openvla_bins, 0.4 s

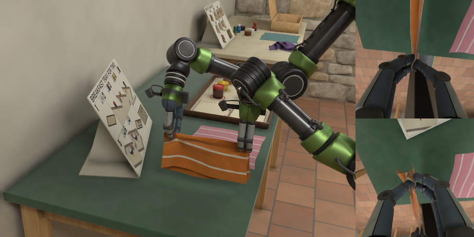R -18 42 1195, -3 91 41, 31 -38 87, 0, tips 0 -8 146, 12 5 147, -12 4 147. L 191 76 1136, -3 91 41, 30 -38 87, 0, tips 0 6 146, 12 -6 147, -12 -5 147. Base. Camera 696, 4 -91 -41

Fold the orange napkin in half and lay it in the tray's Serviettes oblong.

128 128 130 129 128 127 0 128 128 128 128 128 128 128 128 128 128 128 130 128 128 128 0 128 128 128 128 128 128 128 128 128 133 71 127
